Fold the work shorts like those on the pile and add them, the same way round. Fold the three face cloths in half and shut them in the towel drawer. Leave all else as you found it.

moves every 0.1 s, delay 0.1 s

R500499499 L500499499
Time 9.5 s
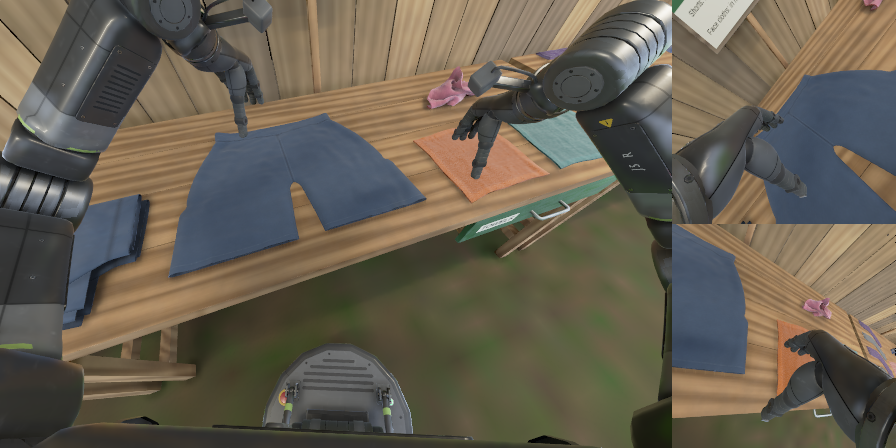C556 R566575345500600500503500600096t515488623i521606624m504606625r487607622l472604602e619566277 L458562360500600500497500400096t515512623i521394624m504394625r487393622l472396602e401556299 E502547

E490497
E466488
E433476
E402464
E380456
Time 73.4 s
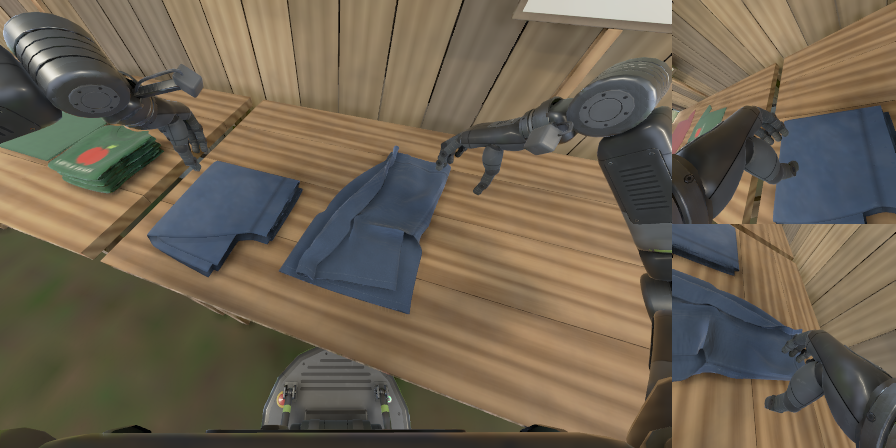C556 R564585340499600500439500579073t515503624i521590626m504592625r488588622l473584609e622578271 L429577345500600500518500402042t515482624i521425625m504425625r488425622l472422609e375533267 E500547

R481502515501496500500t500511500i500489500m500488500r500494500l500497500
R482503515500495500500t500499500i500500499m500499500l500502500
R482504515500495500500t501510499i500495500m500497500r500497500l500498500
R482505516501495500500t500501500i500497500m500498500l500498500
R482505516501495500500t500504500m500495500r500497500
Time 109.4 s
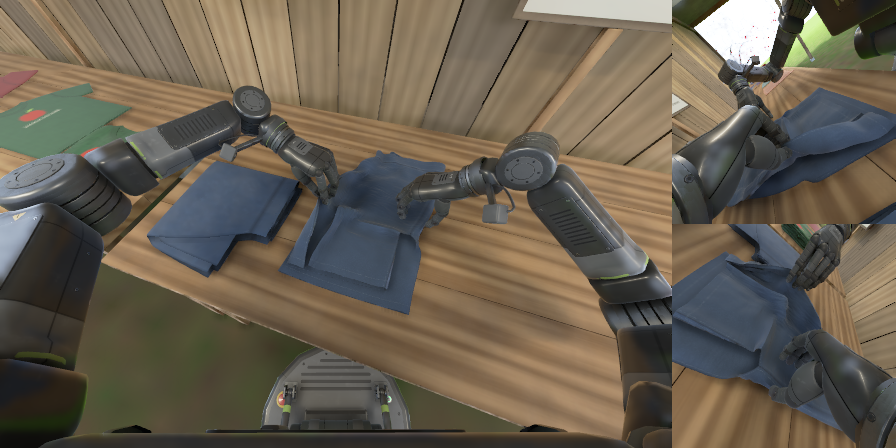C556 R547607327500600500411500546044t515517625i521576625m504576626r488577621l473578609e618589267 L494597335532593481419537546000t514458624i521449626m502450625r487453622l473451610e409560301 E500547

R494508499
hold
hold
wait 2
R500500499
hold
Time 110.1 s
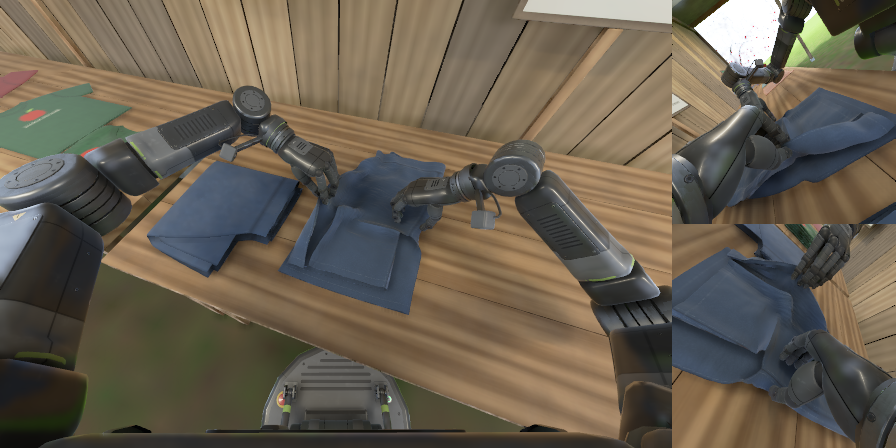C556 R545610327500600500411500546044t515517625i521576625m504576626r488577621l473578609e617591267 L494597335532593481419537546000t514458624i521449626m502450625r487453622l473451610e409560301 E500547

R499501499
hold
R499501499
hold
hold
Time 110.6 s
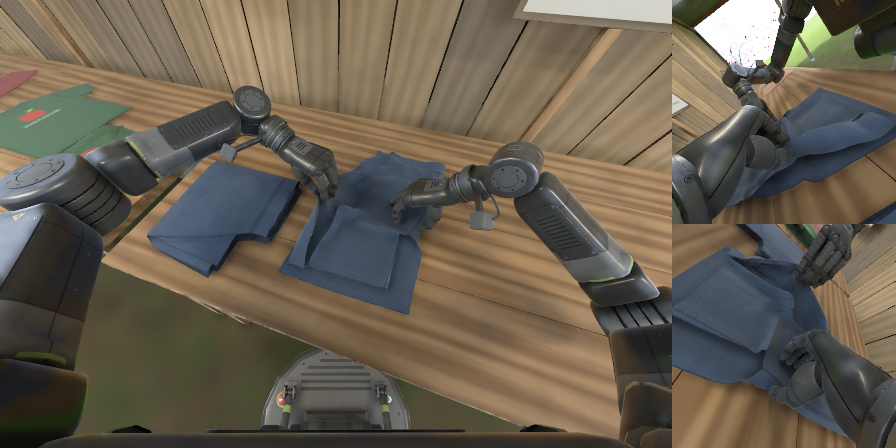C556 R545611327500600500411500546044t515517625i521576625m504576626r488577621l473578609e617591267 L494597335532593481419537546000t514458624i521449626m502450625r487453622l473451610e409560301 E500547

R500500500
hold
R500501499
hold
hold
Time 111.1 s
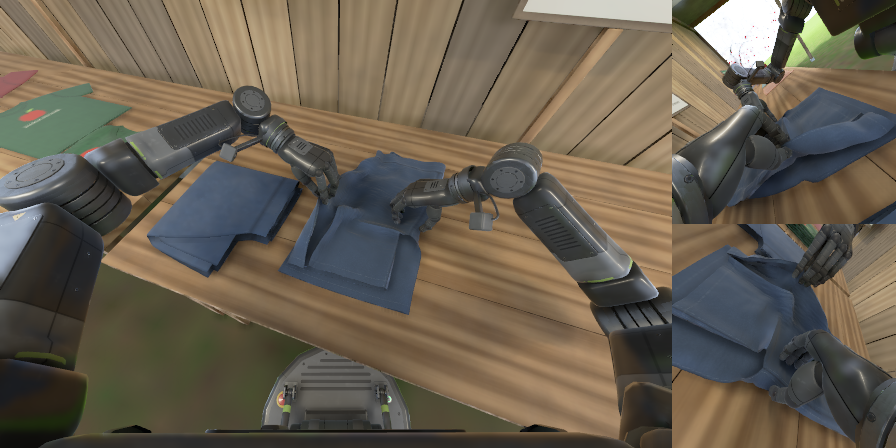C556 R545612327500600500411500546044t515517625i521576625m504576626r488577621l473578609e617591266 L494598335532593481419537546000t514458624i521449626m502450625r487453622l473451610e409560301 E500547

hold
R501499498 L500500499
R504499497 L501501498500500499500
R507499496 L501502498
R509499495 L501503498499500498500
R509499494 L501504498
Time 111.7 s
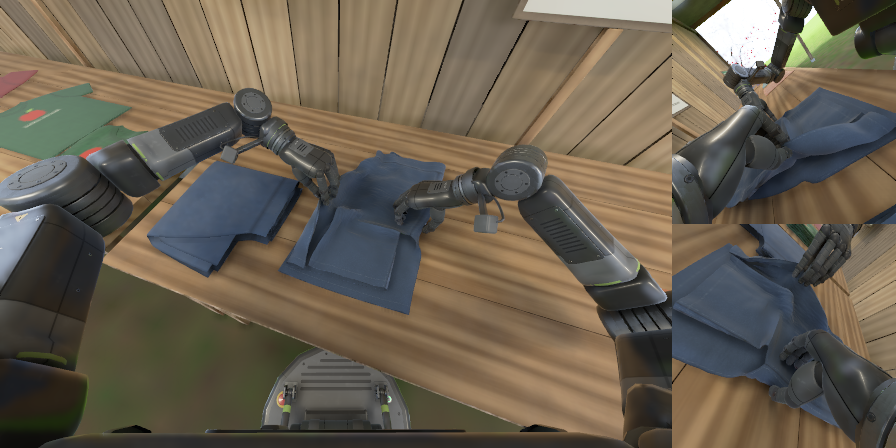C556 R547612326500600500411500546044t515517625i521576625m504576626r488577621l473578609e618591265 L494598334533593481420538546000t514458624i521449626m502450625r487453622l473451610e409561301 E500547

R509498494 L502504497499500498500
R510498494 L502503497
R510499494 L502504497499500499500
R510499494 L502504498499500499500
R510499495 L502504498499500498500
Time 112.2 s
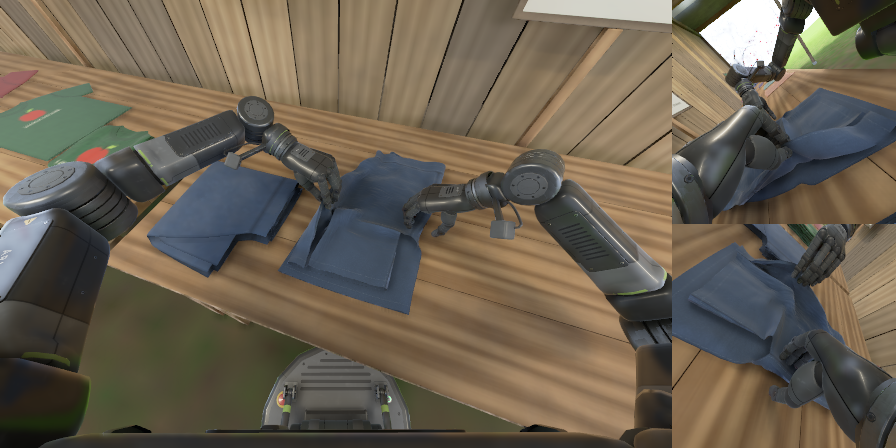C556 R552612324500600500411500546044t515517625i521576625m504576626r488577621l473578609e622589260 L496601334535591479421541545000t514458624i521449626m502450625r487453622l473451610e409563301 E500547

R510499494 L501503498
R509499494 L501503497500500498500
R508499495 L501503497
R508499495 L501503498
R507499496 L501502499499500499500
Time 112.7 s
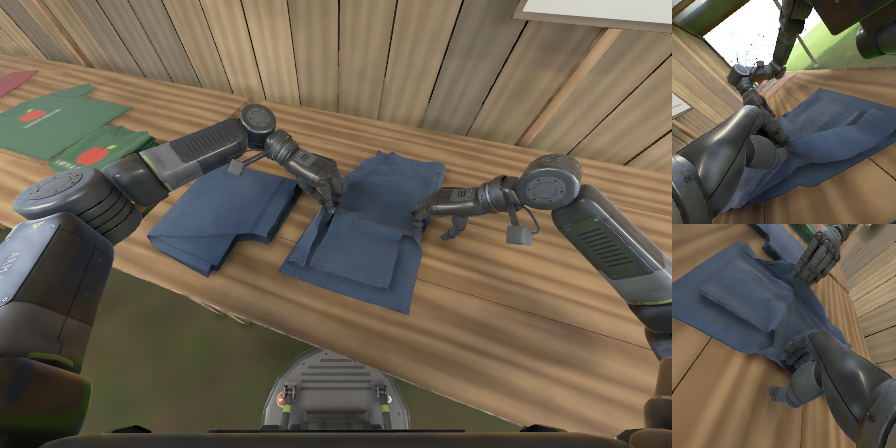C556 R557612322500600500411500546045t515517625i521577625m504576626r488577621l473578609e625586256 L497603333538590479422543545000t514458624i521449626m502450625r487453622l473451610e410566301 E500547

R505499497 L500502499
R502499498
L499499499
hold
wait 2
Rm500499499
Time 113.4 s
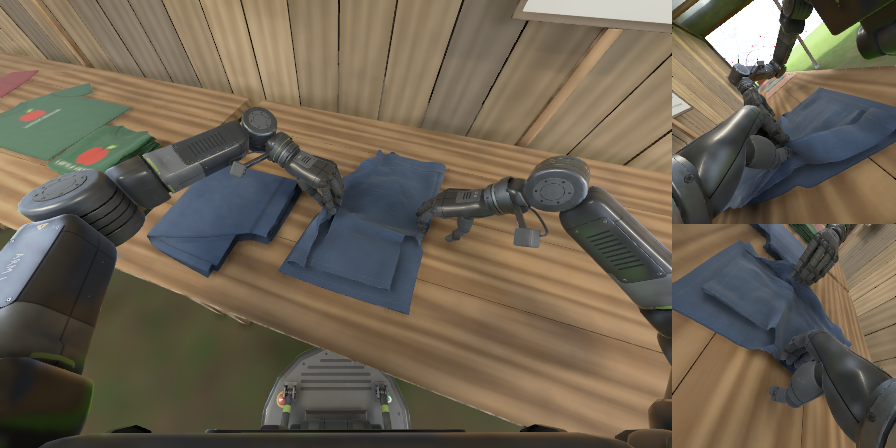C556 R559612321500600500411500546044t515517625i521577625m504576625r488577621l473578609e627585253 L497604333538590478422544544000t514458624i521449626m502450625r487453622l473451610e410567301 E500547

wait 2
R498494500499500500500
R496489501 L499499499
R491488504m500501501
R485490507
R481494508
R478497508
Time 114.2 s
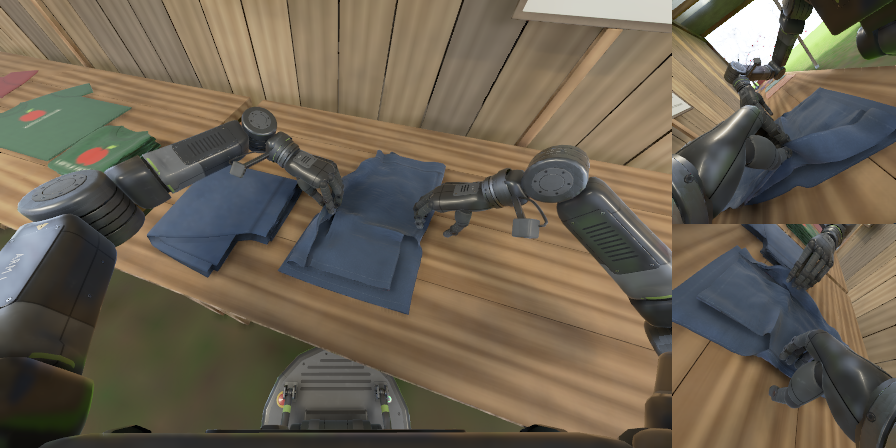C556 R555608323500600499411501546045t515517625i521577625m504577626r488577621l473578609e623586260 L497604333538590478422544544000t514458624i521449626m502450625r487453622l473451610e410567301 E500547

R478499509
R478500508
R481502506
R486506504
R492508502
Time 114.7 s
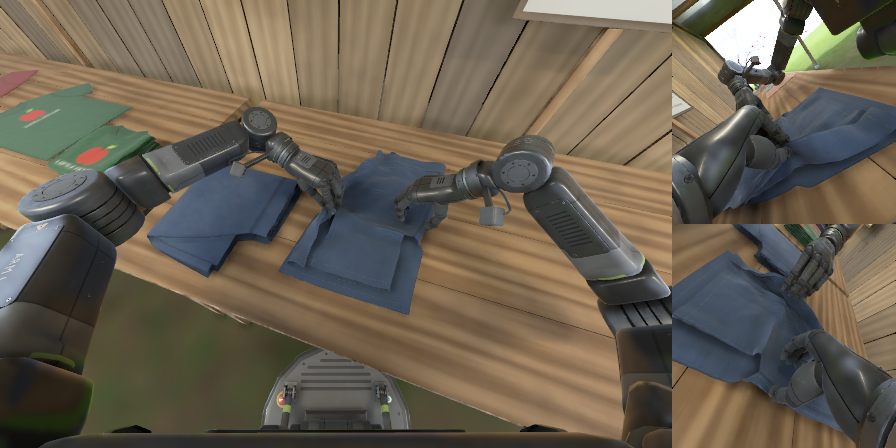C556 R546608327500600499411501546045t515517625i521577625m504577626r488577621l473578609e618590267 L497604333538590478422544544000t514458624i521449626m502450625r487453622l473451610e410567301 E500547

R496509501
hold
R499502499
L499499499
hold
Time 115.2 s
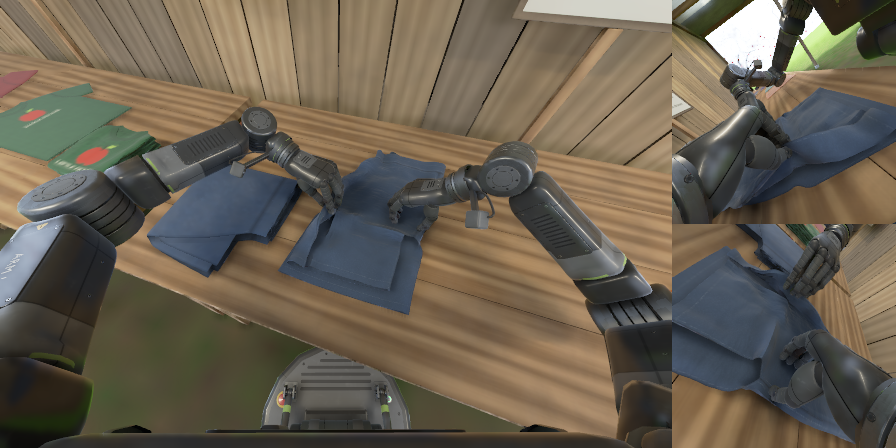C556 R543612328500600499411501546045t515517625i521577625m504577626r488577621l473578609e616592268 L497604333538590478422544544000t514458624i521449626m502450625r487453622l473451610e410567301 E500547

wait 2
R500500499
R500501499
R500502500501501501500t500501499
R500502500
R500502499
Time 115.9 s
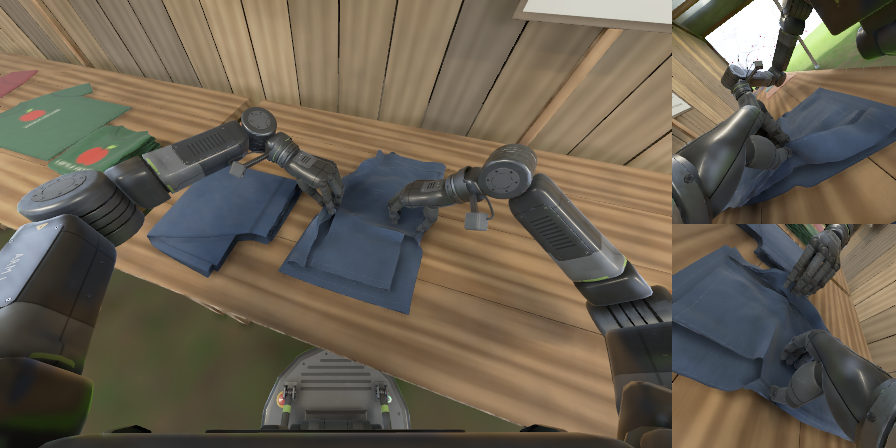C556 R544613328500600500412500547044t515517624i521577625m504577626r488577621l473578609e616592267 L497604333538590478422544544000t514458624i521449626m502450625r487453622l473451610e410567301 E500547

R499498499
hold
Rm500499499
Rt499500501
hold
hold
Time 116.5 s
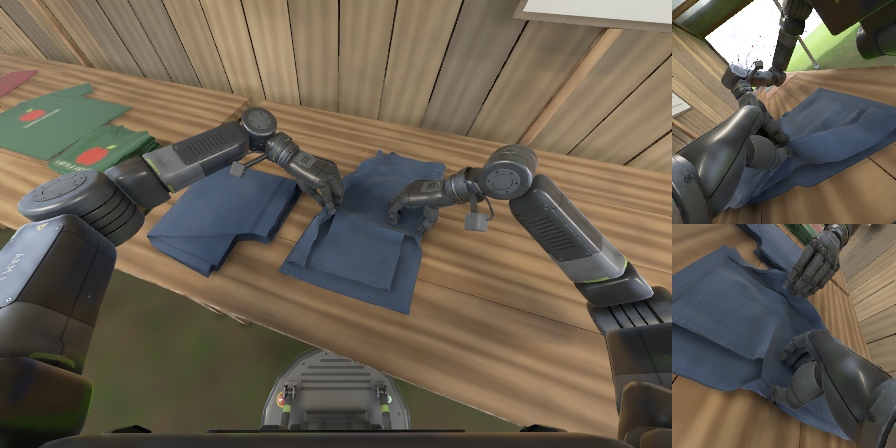C556 R543612328499600500412499547044t515517624i521577625m504576625r488577621l473578609e616592267 L497604333538590478422544544000t514458624i521449626m502450625r487453622l473451610e410567301 E500547

R502500499
R504501498
R507500497m500500501
R509500495
R510500495
R510500494t500499500
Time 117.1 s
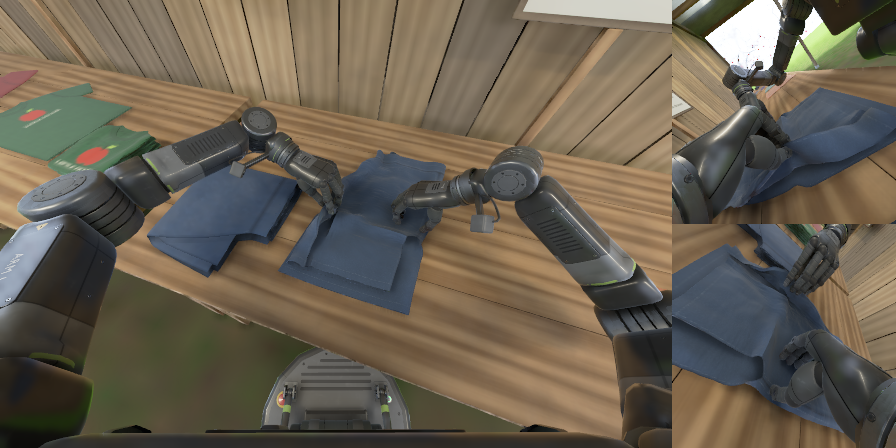C556 R546613327499600500412499547043t515518625i521577625m504576626r488577621l473578609e618591265 L497604333538590478422544544000t514458624i521449626m502450625r487453622l473451610e410567301 E500547

R509499494
R509499494
R509499495
R509499495m500500499
R509499495
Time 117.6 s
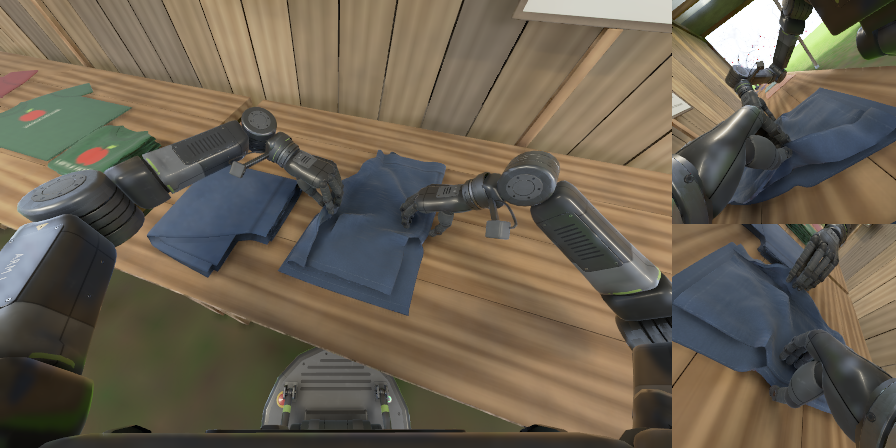C556 R551613325499600500412499547044t514518625i521577625m504576626r488577621l473578609e622589260 L497604333538590478422544544000t514458624i521449626m502450625r487453622l473451610e410567301 E500547

R508499494
R506499495
R504499496i500499501
hold
hold
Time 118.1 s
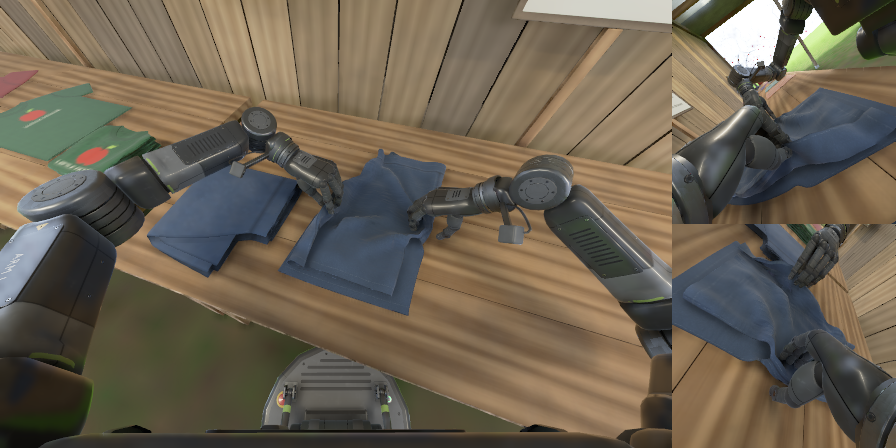C556 R554613323499600500412499547044t514518625i521577625m504577625r488577621l473578609e624587257 L497604333538590478422544544000t514458624i521449626m502450625r487453622l473451610e410567301 E500547

Ri500498500
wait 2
R500495499 L497498500500500499500
R501491499i500498499 L495496501499500498500
R501487499 L492496502498500497500
R501484498i500501500 L492498502498500497500
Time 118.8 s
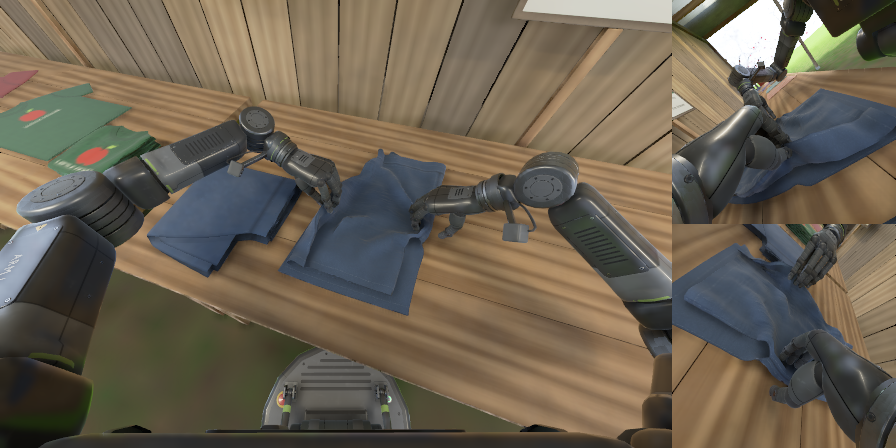C556 R555611322499600500412499547043t514518625i521575625m504577625r488577621l473578609e625586257 L496603333540589477423546544000t514458624i521449626m502450625r487453622l473451610e410567300 E500547

R502483497500499500500 L492500502498500496500e500512497
R503483497 L492501502498500496500e500514497
R504484495500498499500 L492503501498500496500e500512497
R504484494 L493503501498500497500
R504485493500498500500 L494503501498500496500
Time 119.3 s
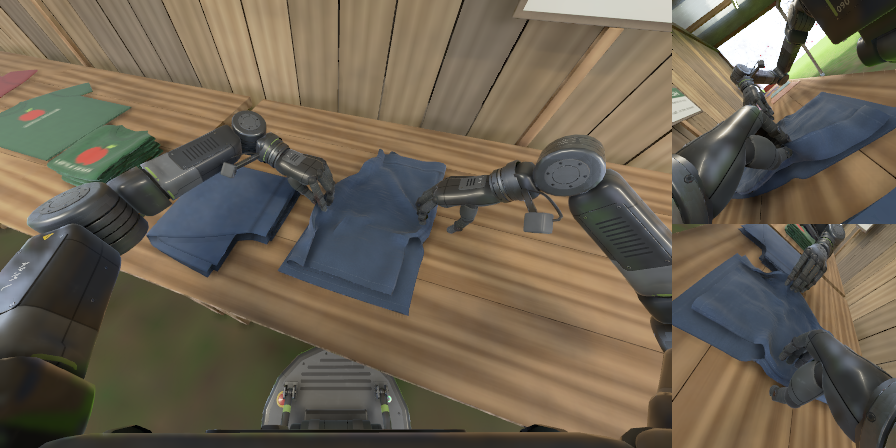C556 R557602321500600501411500545044t514518625i521576626m504577625r488577621l473578609e626583258 L492604335546585474426553542000t514458624i521449626m502450625r487453622l473451610e409572299 E500547

R505486491 L495505501498500496500e503511498
R506487490499498500500 L495507501498500497500e504514497
R505487489 L495509501499500498500e504513497
R505489490500498499500 L495510500499500498500
R505491490 L496509500499500498500
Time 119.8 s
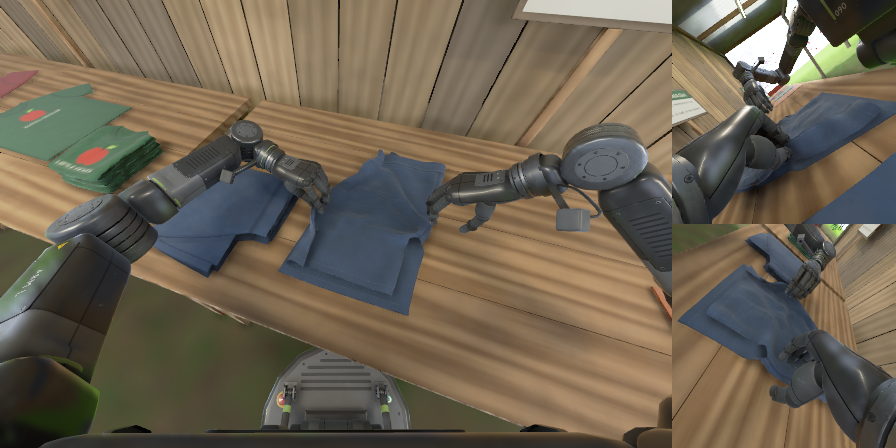C556 R559597317500600500410500543044t514518625i521576626m504577625r488577621l473578609e628580256 L490607335550582472429557541000t514458624i521449626m502450625r487453622l473451610e410577298 E500547

R504493492500499500500 L497506500
R503494493 L498505500
L499503499
hold
hold
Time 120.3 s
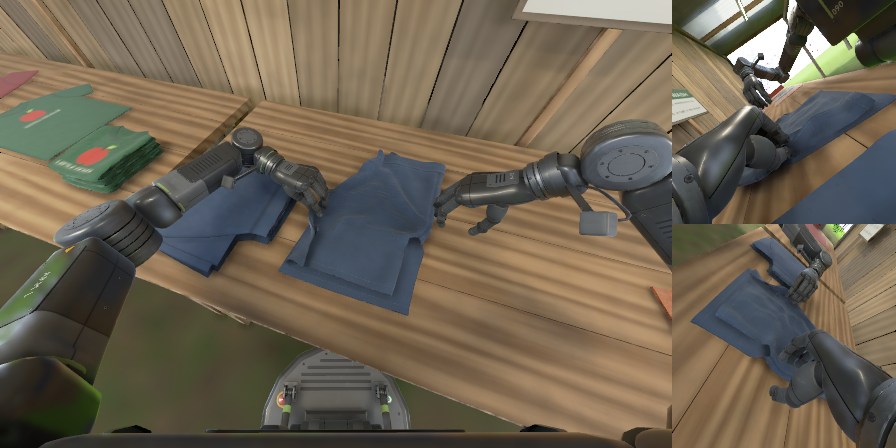C556 R561594314500600500409500541044t514518625i521576626m504577625r488577621l473578609e630577253 L489611336551581471429558540000t514458624i521449626m502450625r487453622l473451610e411579297 E500547

hold
L498498500t506465481i498521490m503510495r500499500l499499500
L497496500t504482491i499509495m502501497r500493500l499495500
L496495500t502503499i500494499m501491499r500487500l499488501
L495494500t501511501i500490500m501488500r500485500l500487500
L495494501t502513501i500489499m501489500
L495493501t501511501l501495499
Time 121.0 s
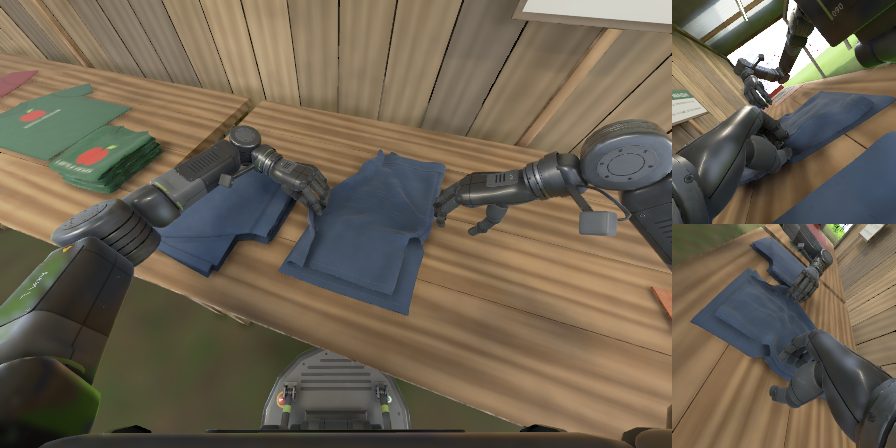C556 R561595314500600500409500542044t514518625i521576626m504577625r488577621l473578609e630577253 L488609336551581471429558540002t515461623i521444625m503443625r487442622l472441610e410579297 E500547

L496493501t500504500i500497500m500498500l501497500
L496493501t499500500
L496494501t500499500
L496493502500500499500i500501500m500501500
L496493502
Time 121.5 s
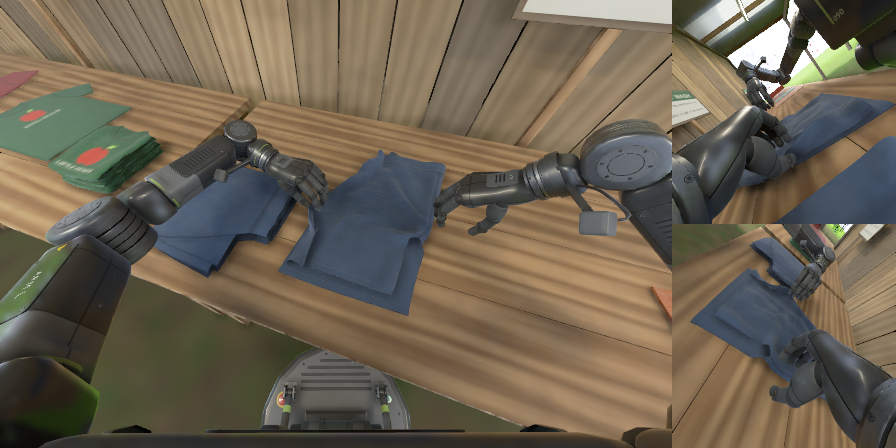C556 R561595314500600500409500542044t514518625i521576626m504577625r488577621l473578609e630577253 L487606337551581471429558540018t515470624i521437625m504437625r487437622l473435610e410577298 E500547

L497494501
L498495500
L498496500
hold
hold
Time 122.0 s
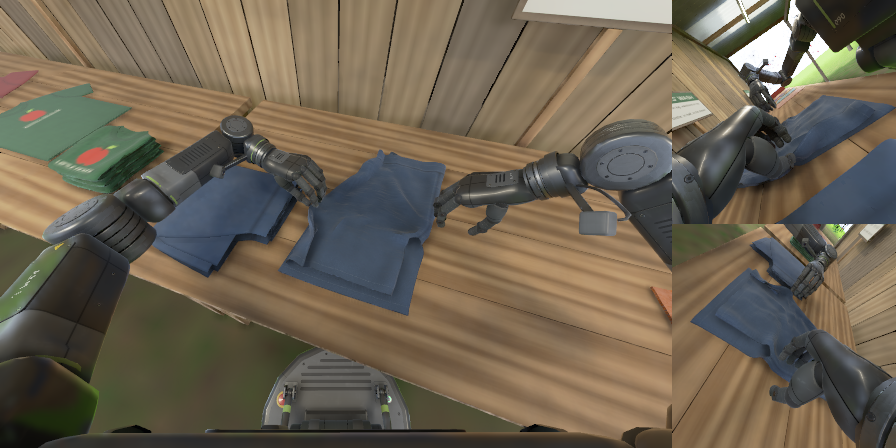C556 R561595314500600500409500542044t514518625i521576626m504577625r488577621l473578609e630577253 L486604338551581471430559540017t515470624i521437625m504437625r487437622l473435610e410577298 E500547

hold
R505498501500502500500 L502492494502500504500t500503500i500496500m500496500r500496500l500496500
R512497504500504500500 L505485489504500507500t500509500i500491500m500491500r500491500l500491500
R519496507500506500500 L509479482506500511500t500512500i500488500m500488500r500489500l500488500e486479499
R523496509500507500500 L512479477507500513500t500509500
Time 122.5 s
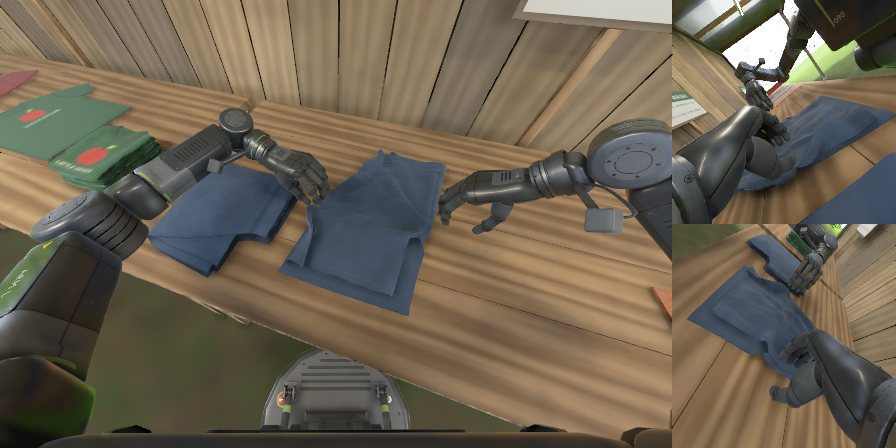C556 R565594315500600500411500545044t514518625i521576626m504577625r488577621l473578609e631576252 L487601335546585474426553542028t515475624i521432625m504431625r487431622l473429610e408574297 E500547

R525495510500508500500 L517483472508500514500
R525495510501508499500 L521490468507500513500r500498500
R525495510501508499500 L526496464506500511500
R525496510500508500500 L529499461505500509500e503487504
R525496510500508500500 L531499461505500508500e508486507
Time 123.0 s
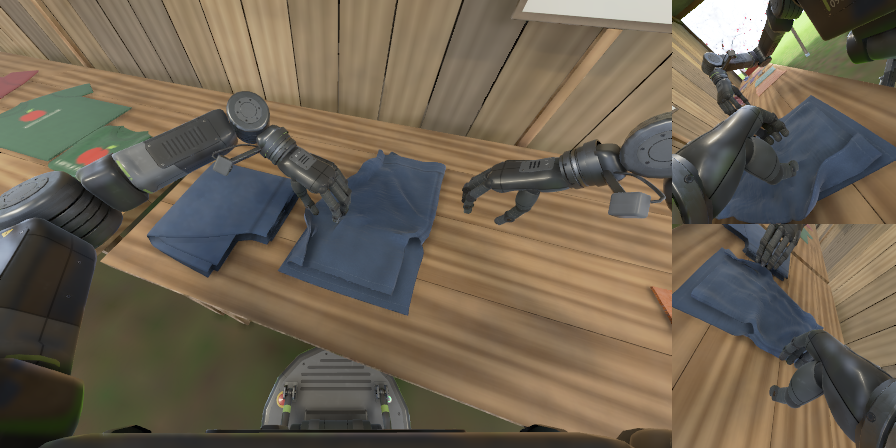C556 R577592321500600500417500556044t514518625i521576626m504577625r488577621l473578609e634571247 L496596321526595485417530547042t515481624i521425625m504425625r487424622l473423610e404565298 E500547

R525495510500508500500 L532500461505500507500e513486509
R525495510500507499500 L533501462504500507500e518487511
R525495510500508499500 L533502463504500507500e524485513
R525495510501508499500 L534502464505500508500
R524495510501508500500 L534504465505500508500
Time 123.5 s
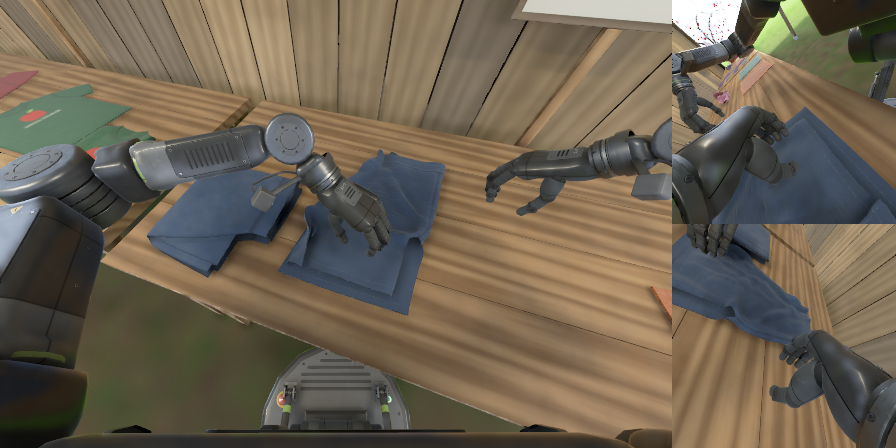C556 R590591326500600499426501567044t514518625i521576626m504577625r488577621l473578609e635568245 L512597303512599492414514549042t515482624i521425625m504425625r487424622l473423610e411558303 E500547

R522496510500507500500 L531511471505500507500
R520496509500507500500 L526518477504500506500
R516496507500505500500 L518520485503500505500
R511496505501504499500 L512517490502500503500
R506497502 L505510495
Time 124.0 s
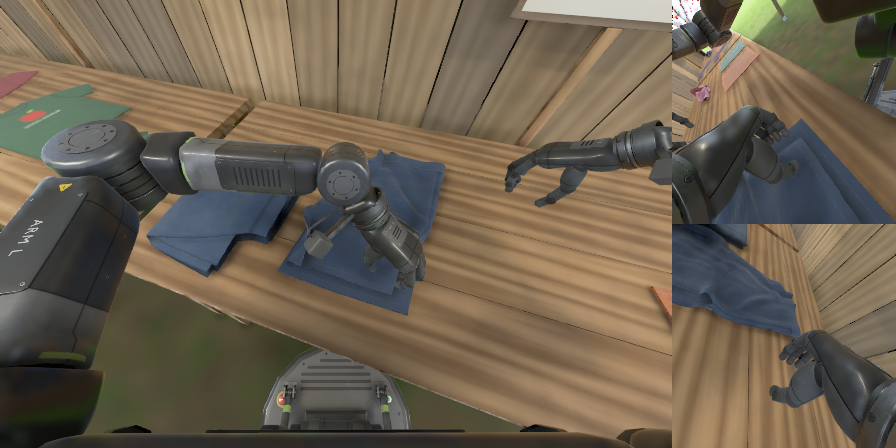C556 R600589331500600500434500575044t514518625i521576626m504577625r488577621l473578609e635567244 L525604292500600499413501549042t515482624i521425625m504425625r487424622l473423610e427553308 E500547

L501503497e504498501
R499499499500500500500
hold
hold
R499498499 L500501499
L501505499499500499500
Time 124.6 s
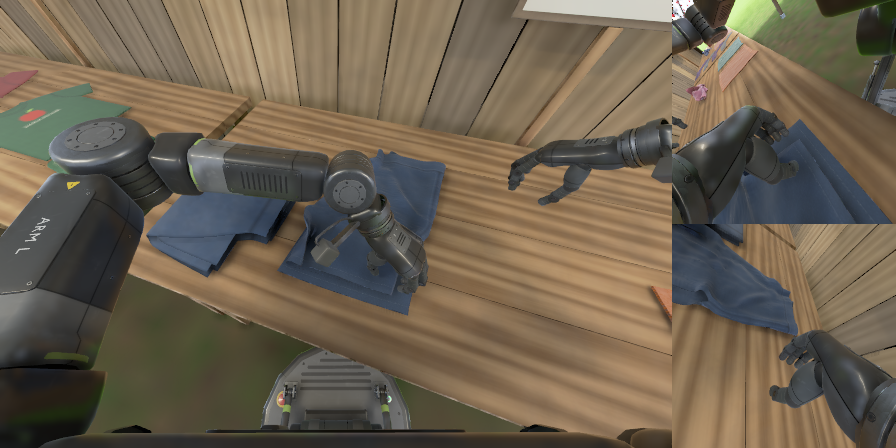C556 R602589332500600500435500576044t514518625i521576626m504577625r488577621l473578609e635567244 L526606291500600500413500549042t515482624i521425625m504425625r487424622l473423610e429552309 E500547

L502508499
L502510499499500498500
L501509498
L500509498
L500507499
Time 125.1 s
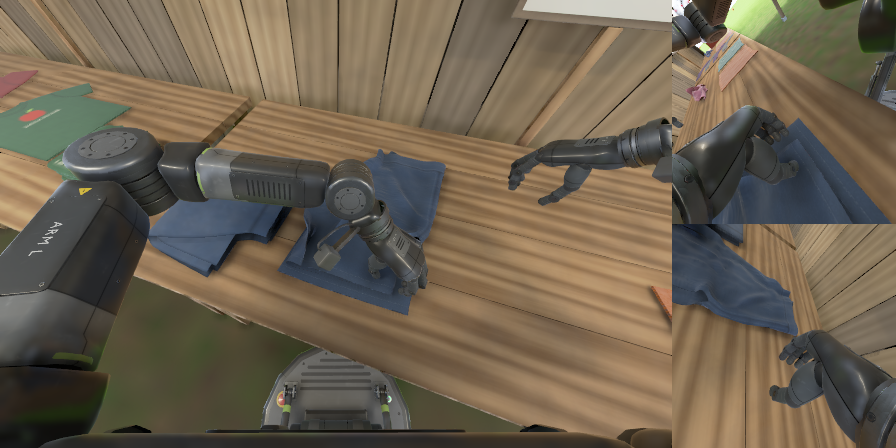C556 R601589332500600500435500576044t514518625i521576626m504577625r488577621l473578609e635567244 L527610291502600498413502549042t515482624i521425625m504425625r487424622l473423610e429556309 E500547

L500505499
L500502499
L499501499
hold
hold
L500500499t500495500i500504500m500505500r500505500l500503499
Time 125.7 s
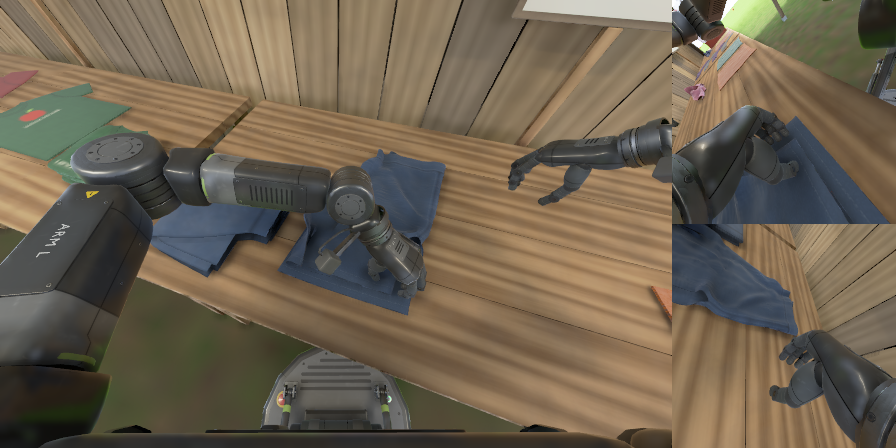C556 R602589332500600500435500576044t514518625i521576626m504577625r488577621l473578609e635567244 L528613290502600499413502549042t515482624i521425625m504425625r487424622l473423610e430557309 E500547

hold
L501500498i500504500r500505500l500503500
Lt500495500i500504500m500505500r500506500l500505500
L501500498i500504500l500505500
L501500498t500495500i500504500m500505500r500506500l500505500
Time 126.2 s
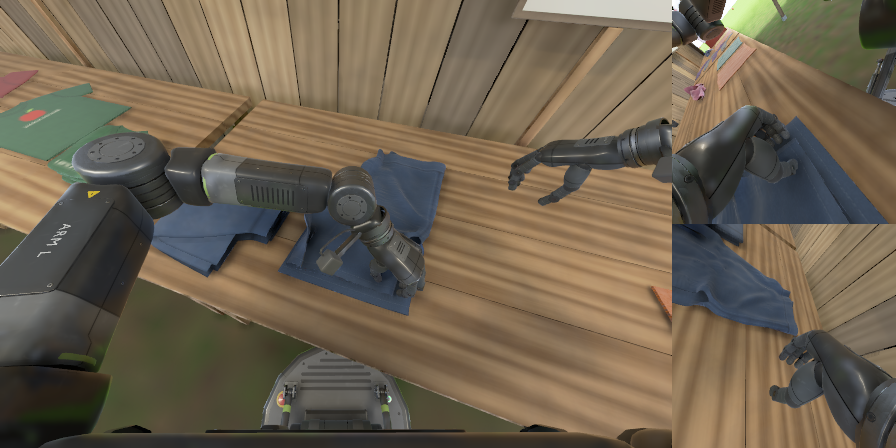C556 R602589332500600500435500576044t514518625i521576626m504577625r488577621l473578609e635567244 L528613290502600499413502549033t515479624i521430625m504431625r487432622l473428609e430557309 E500547

L501500498t500495500i500504500m500505500r500506500l500505500
L501500498t500494500i500504500m500505500r500506500l500505500
L501500498500499499500t500494500i500504500m500505500r500506500l500505500
L501500497t500493500i500504500m500505500r500506500l500505500
L501501497t500493499i500505500m500505500r500506500l500505500
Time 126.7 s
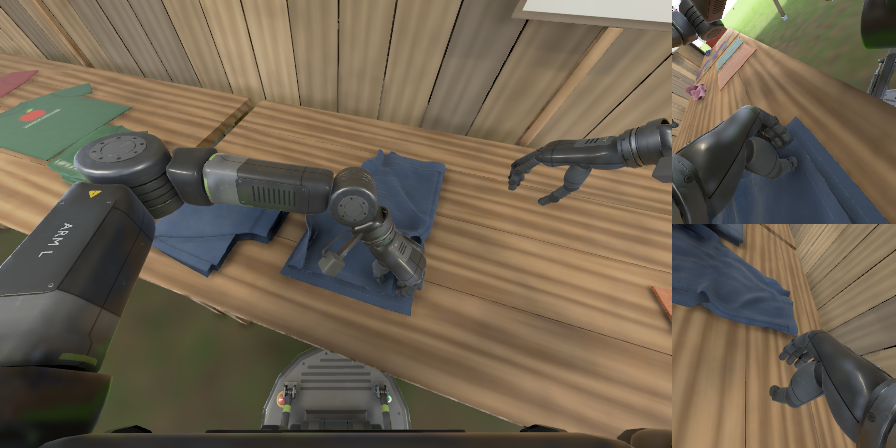C556 R602589332500600500435500576044t514518625i521576626m504577625r488577621l473578609e635567244 L529613290502600499413502549021t515474625i521437625m504439625r487442622l473437609e431557309 E500547

L501501497t500492499i500505500m500505500r500506500l500505500
L501501498t501492499i500505500m500505500r500506500l500505500
L501500498i500505500m500505500r500506500l500505500
Lt501496500i500506500m500506500r500506499l500505500
Lt501500500i500506500m500506500l500505500
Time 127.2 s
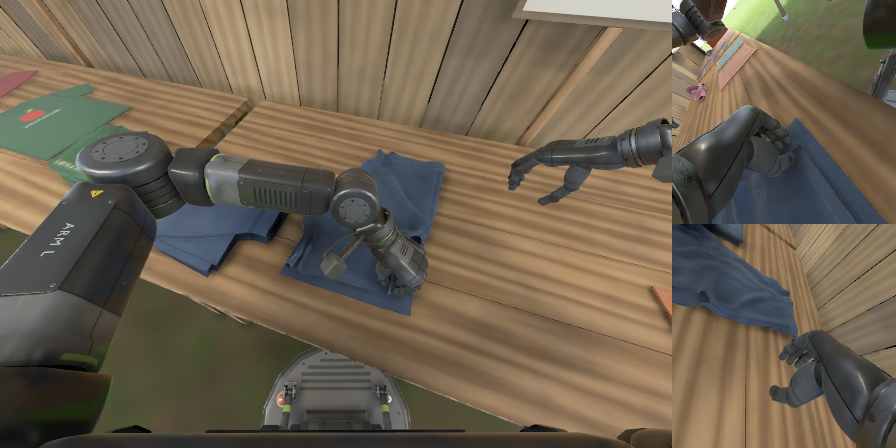C556 R602589332500600500435500576044t514518625i521576626m504577625r488577621l473578609e635567244 L530613289502600499413503549008t515467624i521443626m504445626r487450622l472444609e432557309 E500547

Lt500501500i500507499m500507499l500505500
Li500507499m500506499l500505500
Li500507499
Lt501483495i499508497m501505497
Lt503468487i498515493m501508495
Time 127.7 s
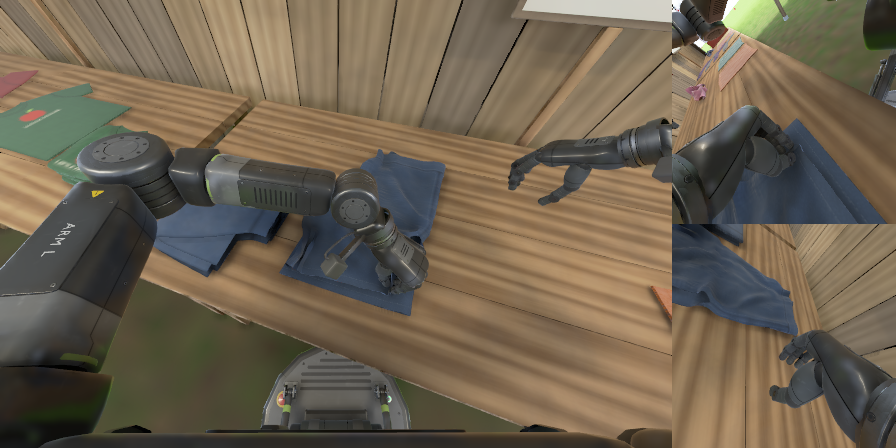C556 R601589332500600500435500576044t514518625i521576626m504577625r488577621l473578609e635567244 L530613289502600499413503549002t515468625i522451625m504452626r487453621l472451609e432557309 E500547

Lt505458478i497519489m501512493
Lt505459479i498520490
Lm501511494
L499499499i498523488
L499496498t503462479i497525488m500510494
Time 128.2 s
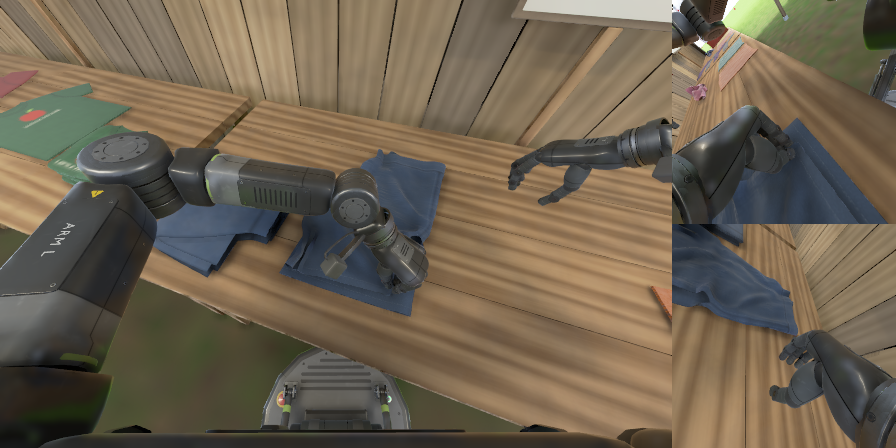C556 R601589332500600500435500576044t514518625i521576626m504577625r488577621l473578609e635567244 L530612289502600499413503549000t518462624i521448626m505454625r487453621l472451609e432557309 E500547

L499493497500501500500
L500491497
L500491498t503462479i497525487
L500490498
L500492498
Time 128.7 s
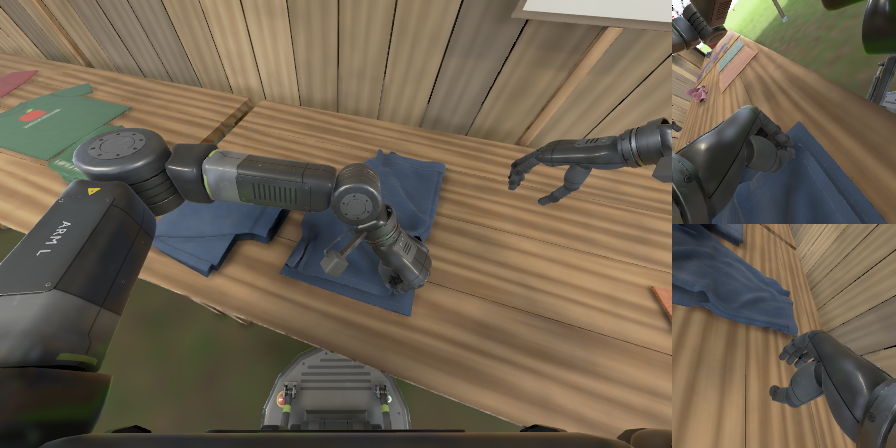C556 R601589332500600500435500576044t514518625i521576626m504577625r488577621l473578609e635567244 L530609289502600499413503549000t518461624i521448626m504456624r487453621l472451609e432556309 E500547

hold
L499498499
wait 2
L501499496501500501500e506493501
L503498493502500503500
L505498490503500505500
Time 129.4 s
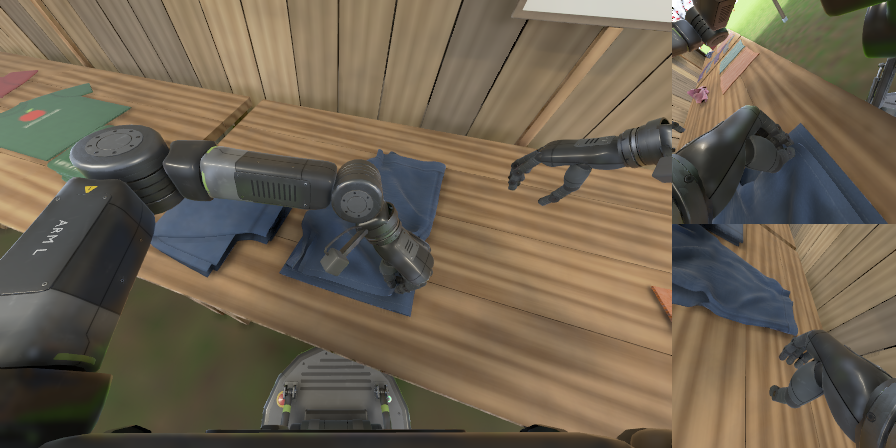C556 R602589331500600500435500576044t514518625i521576626m504577625r488577621l473578609e635567244 L530608288502600499413502549000t518461624i522447626m504456624r487453621l472451609e432554309 E500547

L506498489504500506500
L505500489504500506500
L504501489504500506500
L503503491503500506500
L503505492503500505500
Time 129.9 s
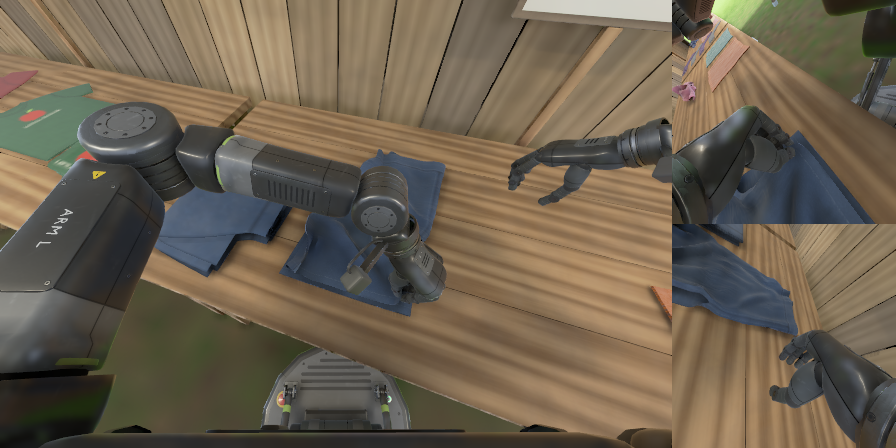C556 R601589332500600500435500576044t514518625i521576626m504577625r488577621l473578609e635567244 L532608284492600505413491549000t518461624i522447626m504456624r487453621l472451609e441548310 E500547

L502505495503500504500
L500504495502500503500
L499502497501500502500
hold
hold
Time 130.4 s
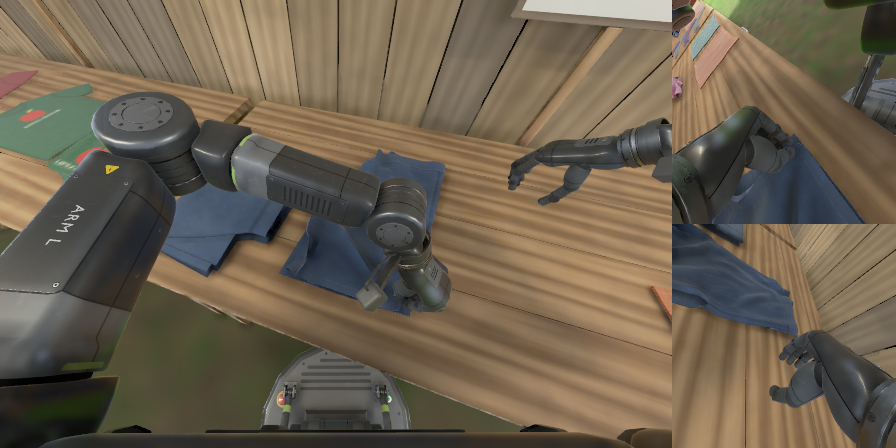C556 R601589332500600500435500576044t514518625i521576626m504577625r488577621l473578609e635567244 L533611281485599508414483549000t518461624i522448626m504456624r487453621l472451609e446545310 E500547

hold
L501499499t502467482i497523489m501505496r500498501l500498500
L502498498t499486493i499504497m500492500r499488502l498489501
L503498497t497509500i499487500m500480502r498476502l499478501
L504497496t497519501i499481499m499475502r500482500l501477500
L504495497t497523502i499482499m500480501r501485499l502485499
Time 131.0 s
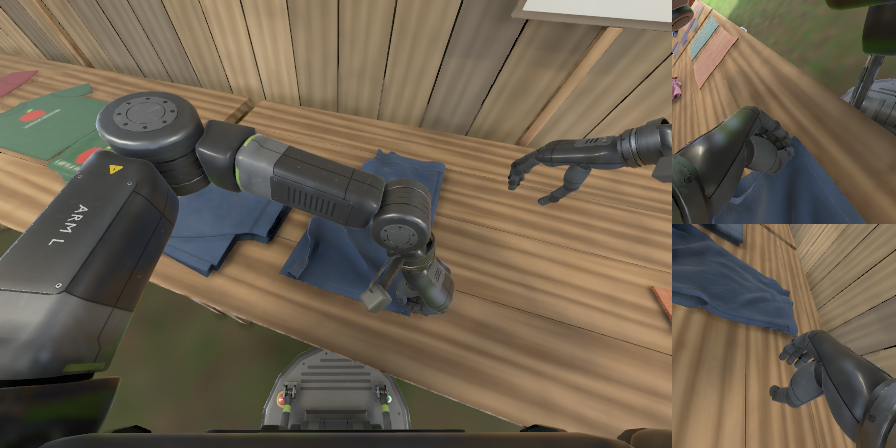C556 R601589332500600500435500576044t514518625i521576626m504577625r488577621l473578609e635567244 L534610281485598509414483549005t517462623i521442626m504443625r486436623l470436610e448545310 E500547

L502494497t499514501i500489499m500489500l502493499
L501494498t500504500i500497500r501496499
L500493498
L500493498
L500493498
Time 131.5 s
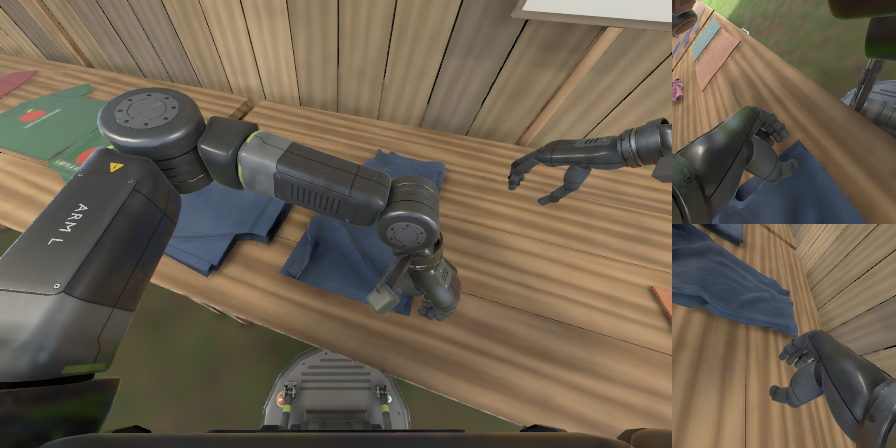C556 R601589332500600500435500576044t514518625i521576626m504577625r488577621l473578609e635567244 L536608280485599509414483549037t515480624i521427625m504427626r488427622l473425609e449544310 E500547

L500494498
L500494499
L499495499
L499496500
hold
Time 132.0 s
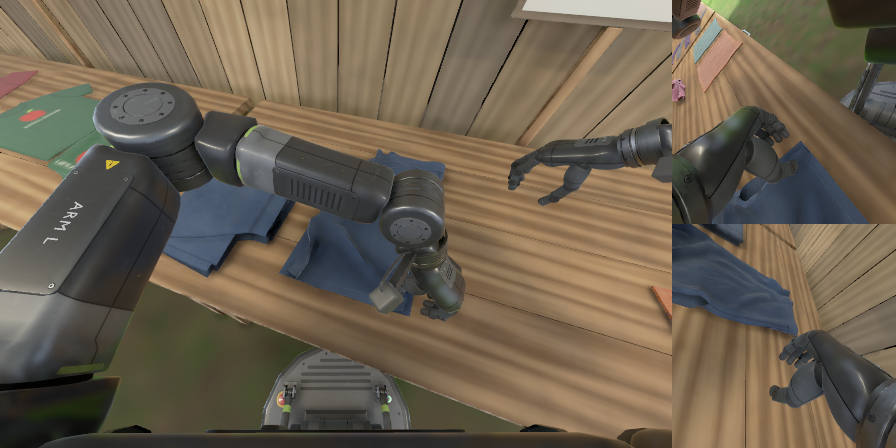C556 R601589332500600500435500576044t514518625i521576626m504577625r488577621l473578609e635567244 L536605280485598509414483549037t515479624i521428625m504427626r488427621l473425609e449543310 E500547

L499498499
hold
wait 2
L493491503500499499500t500505500i500495500m500495500r500495500l500495500e494493499
L485483508499498499500t500507500i500492500m500492500r500492500l500492500
L475478513499497498500
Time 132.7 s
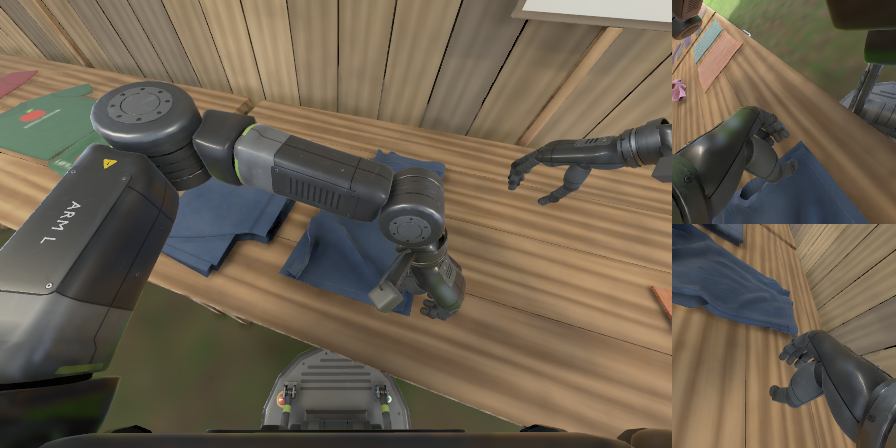C556 R601589332500600500435500576044t514518625i521576626m504577625r488577621l473578609e635567244 L535604280485599509414483548039t515480624i521427625m504426626r488426621l473424609e448542310 E500547

L467480517499497498500t500504500
L461486519499498498500
L458494519499498499500e455501493
L457499519e456503491
L457500519500498501500
